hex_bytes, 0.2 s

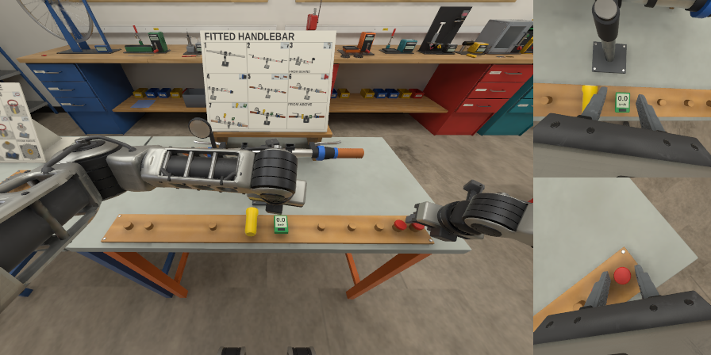R 436 452 257, 20 88 42, 90 0 -43, 44. L 29 364 276, 8 88 46, 98 0 -18, 52. Base. Head 0 46. Camera 1343, 0 72 70, 100 0 0

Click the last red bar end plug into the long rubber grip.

7FF80080080881C806ED2800800800800800800871800800800800800
